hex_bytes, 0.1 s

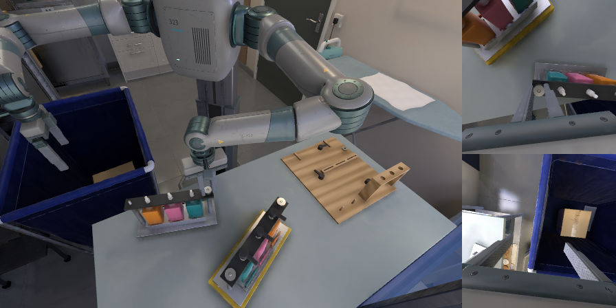R -597 559 504, 0 100 0, -46 0 89, 128. L -73 613 391, 0 100 0, -92 0 -39, 25. Base. Camera 789, 1 74 67, 100 -1 0

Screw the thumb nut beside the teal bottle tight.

8008008008008008000008008008007FE801AAAD77800800800
